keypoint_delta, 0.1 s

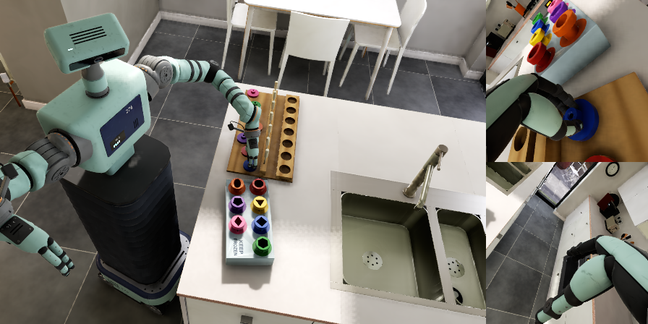R -317 657 290, 0 100 0, 89 0 -46, 81, tips 13 -10 103, 18 89 104, 3 90 105. L 114 1125 917, 1 100 0, -26 0 97, 14, tips 13 -25 104, 20 -51 105, 5 -53 105. Base. Camera 1160, 6 77 63, 100 -8 0

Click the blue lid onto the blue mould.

L500491500504500486497500513t501486496i499506498m500506497 B500500500
